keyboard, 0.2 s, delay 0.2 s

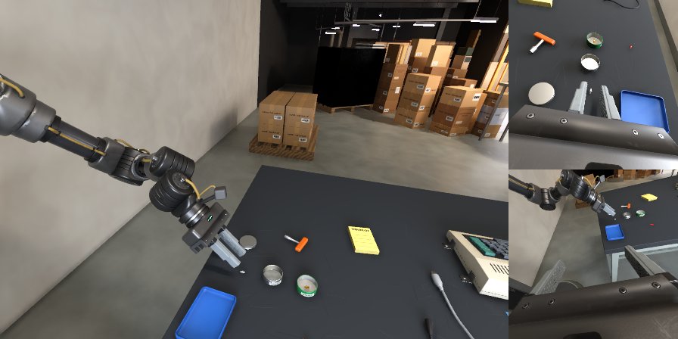R -243 322 60, 23 40 89, 97 -3 -24, 110. L -27 442 416, 70 66 -26, -34 0 -94, 24. Camera 492, 1 46 89, 100 -3 0

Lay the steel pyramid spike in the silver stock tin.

-
